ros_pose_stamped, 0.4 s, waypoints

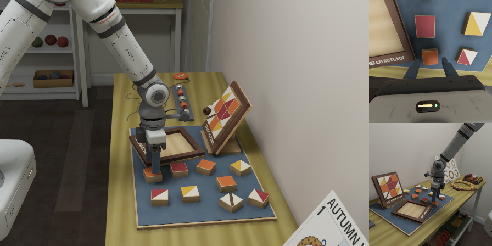R 497 181 66, 0 0 -100, 28 -96 0, 59. Base. Camera 533 -905 780, 4 88 -47, 100 -2 4
pose: {position: {x: 0.4967, y: 0.1809, z: 0.0662}, orientation: {x: -0.990, y: -0.142, z: 0.001, w: 0.001}}
gripper: {position: 0.0590}
base: {forward: 0.0000, left: 0.0000, turn_left: 0.000}

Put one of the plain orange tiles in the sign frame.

pose: {position: {x: 0.4967, y: 0.1820, z: 0.0378}, orientation: {x: -0.991, y: -0.137, z: 0.001, w: 0.001}}
base: {forward: 0.0002, left: 0.0000, turn_left: 0.000}
